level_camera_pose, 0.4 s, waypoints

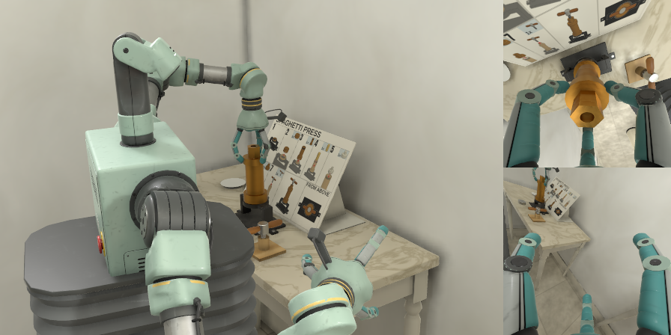R 152 523 945, 32 21 92, 94 5 -34, 142, tips 0 -82 147, 71 41 147, -71 41 147. L -18 591 1773, 0 100 0, 65 0 -76, 60, tips 0 37 146, 32 -20 146, -34 -18 146. Base. Camera 807, -1 33 94, 100 4 0
R538631486532521592594505466142t500500500i500500500m500500500 L496648693500600500565500424060t500500500i500500500m500500500 B500500500

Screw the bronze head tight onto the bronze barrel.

R538631486533521592594505466142 L495648693500600499504499400045t500483495i481517492m526506492
